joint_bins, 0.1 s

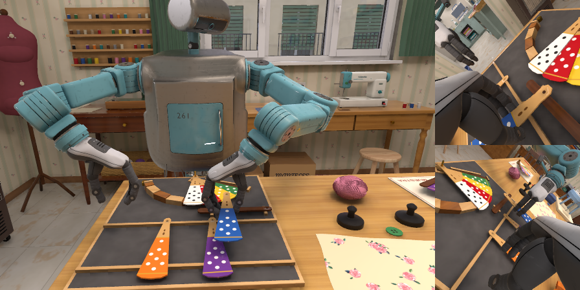R joints 89 36 -73 72 109 -75 -59, 580 -159 104, 1 0 -100, -1 100 0, 42, tips 15 18 125, 21 75 126, 4 76 125. L joints 83 27 -70 74 99 -72 -54, 568 81 63, 2 0 -100, 5 100 0, 26, tips 15 -22 125, 22 -62 125, 4 -65 126. Torso joints 225. Base. Camera 1112 49 385, -95 3 -30, 3 100 -1

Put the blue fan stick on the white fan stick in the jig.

128 128 128 128 128 128 128 113 128 128 128 128 128 128 128 128 128 127 130 125 144 125 131 136 30 128 128 128 128 128 128 128 128 128 128 128 128 128
